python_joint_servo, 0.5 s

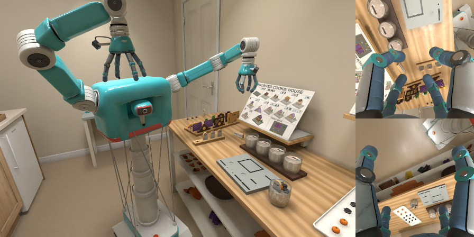R joints 131 62 -82 88 -48 110 151, 373 -195 531, 0 0 -100, 0 100 0, 126, tips 0 -73 123, 72 0 123, 0 72 123, -72 0 123. L joints 105 74 -80 76 -71 105 -54, 493 392 403, 0 0 -100, 16 -99 0, 51, tips 0 37 124, 28 0 124, 0 -28 124, -28 0 124. Torso joints 468. Base. Camera 992 -478 598, -73 60 -33, 65 76 -5
right.servo_j([2.284, 1.078, -1.426, 1.537, -0.835, 1.922, 2.634])
right.gripper.move(0.126)
right.move_thumb(0.000, -0.073, 0.123)
right.move_index(0.072, 0.000, 0.123)
right.move_middle(0.000, 0.072, 0.123)
right.move_ring(-0.072, 0.000, 0.123)
left.servo_j([1.832, 1.287, -1.402, 1.334, -1.232, 1.840, -0.937])
left.gripper.move(0.051)
left.move_thumb(0.000, 0.037, 0.124)
left.move_index(0.028, 0.000, 0.124)
left.move_middle(0.000, -0.028, 0.124)
left.move_ring(-0.028, 0.000, 0.124)
torso.move(0.468)
base.move(0.000, 0.000, 0.000)

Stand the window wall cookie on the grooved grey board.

right.servo_j([2.284, 1.078, -1.426, 1.535, -0.835, 1.923, 2.634])
left.servo_j([1.708, 1.328, -1.465, 1.069, -1.308, 1.755, -1.210])
left.gripper.move(0.026)
left.move_thumb(0.000, 0.023, 0.122)
left.move_index(0.017, 0.000, 0.121)
left.move_middle(0.000, -0.018, 0.121)
left.move_ring(-0.017, 0.000, 0.121)
